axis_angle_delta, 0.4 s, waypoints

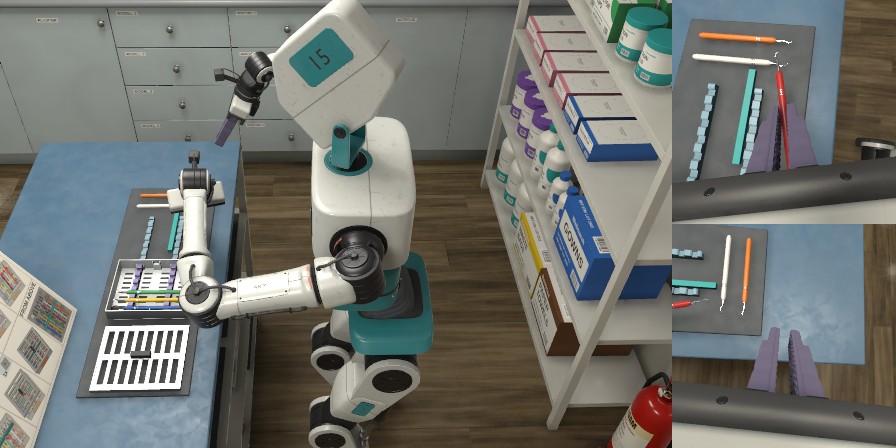R 404 -380 149, 47 -2 -88, -5 -100 0, 13. L 446 -160 77, 16 -51 -85, -96 -28 -1, 9. Base. Camera 114 1128 1299, -1 -72 -70, -100 0 2

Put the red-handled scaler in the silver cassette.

right position: 0.0 0.0 0.0; rotation: -0.93 0.30 -0.22 0.1
left position: 3.2 8.5 0.2; rotation: 0.01 0.01 1.00 32.0; gripper: 0.0
base: 0.0 0.0 0.0
